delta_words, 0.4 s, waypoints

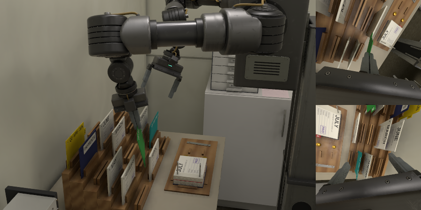R -1 538 1453, -38 90 -20, -87 -42 -25, 110. L -68 576 1221, 22 97 9, 97 -23 3, 1. Base. Camera 830, 0 38 92, 100 0 0

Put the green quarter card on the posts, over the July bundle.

R left 16 up 23 near 50 tipnear 3 ccw 13 tipleft 11 L left 26 up 24 away 62 tipaway 4 ccw 18 tipright 17 close 1 B500500500
